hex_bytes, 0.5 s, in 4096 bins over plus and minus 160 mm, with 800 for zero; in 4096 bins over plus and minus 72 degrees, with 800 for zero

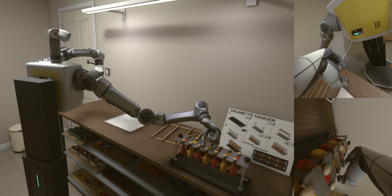R 333 512 904, -44 67 -60, 81 1 -58, 16, tips 15 28 134, 16 74 135, 7 47 79, -11 44 71. L -372 303 1456, 0 100 0, -27 0 96, 35, tips 14 -25 134, 25 -77 136, 7 -76 135, -11 -44 71. Base. Camera 691, 0 27 96, 100 -2 0

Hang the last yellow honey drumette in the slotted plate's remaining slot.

3F35E155A7C18007F9D7E8008008008008008008008008008008008008078007FE800800800A9C800800800800800800800800800800800800800800800
